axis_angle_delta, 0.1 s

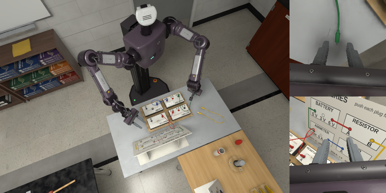R 419 -451 287, 79 19 -57, 24 -97 0, 36. L 495 94 67, -6 29 -96, -98 -21 0, 36. Base. Camera 733 -610 1437, -35 25 -90, 71 70 -8

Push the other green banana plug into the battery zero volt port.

right position: 0.0 0.0 0.0; rotation: 0.96 -0.26 0.10 0.1
left position: -0.1 0.7 -1.8; rotation: -0.70 -0.60 0.39 0.1
base: 0.0 0.0 0.0
